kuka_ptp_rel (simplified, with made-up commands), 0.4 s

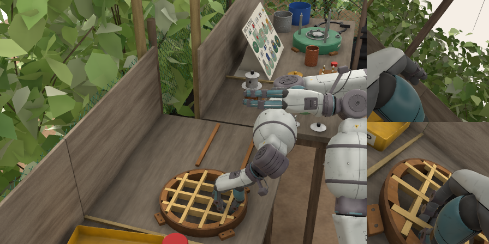R joints 117 5 -87 88 40 -96 91, 795 202 42, 6 -5 -100, 97 -22 7, 7, tips 22 43 153, 34 71 155, 9 70 155. L joints 89 37 -24 142 10 -92 112, 694 151 453, 81 -55 -19, -58 -76 -29, 119, tips 21 13 152, 30 -130 154, 6 -130 154. Torso joints 291. Camera 769 1303 1123, 12 -82 -55, -99 -11 -5

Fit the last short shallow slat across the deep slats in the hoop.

R: PTP_REL {A1 0.14, A2 -0.05, A3 0.18, A4 0.05, A5 0.12, A6 -0.21, A7 -0.09}
R: GRIP(9.5)
R: SET_thumb({thumb_x -0.7, thumb_y -14.0, thumb_z 3.8})
R: SET_index({index_x 1.0, index_y 7.0, index_z 1.9})
R: SET_middle({middle_x 0.6, middle_y 7.8, middle_z 2.8})
